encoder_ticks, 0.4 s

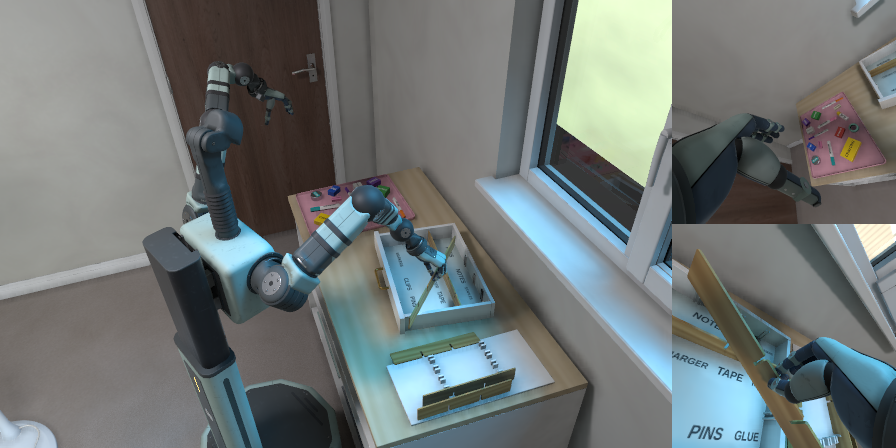R joints 129 13 23 98 54 -1 39, 557 -286 882, 4 2 -100, 56 -83 0, 0, tips 13 32 104, 17 45 106, 4 43 105, -10 40 103. L joints 163 -10 -62 79 -77 -38 26, 464 328 1251, 0 0 -100, -100 0 0, 81, tips 13 10 103, 18 -89 104, 3 -89 105, -11 -90 102. Torso joints 671. Base. Camera -380 -1086 2025, 47 64 -60, 76 -64 -9
3515,2193,2308,3165,2659,2038,2491,0,13,32,104,17,45,106,4,43,105,-10,40,103,3898,1936,1342,2942,1170,1612,2339,81,13,10,103,18,-89,104,3,-89,105,-11,-90,102,671,0,0,2048

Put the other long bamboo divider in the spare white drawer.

3511,2162,2347,3157,2584,2076,2368,0,14,40,101,17,39,103,4,43,104,-10,38,102,3900,1939,1345,2935,1169,1608,2345,81,13,10,103,18,-89,104,3,-89,105,-11,-90,102,669,0,0,2048
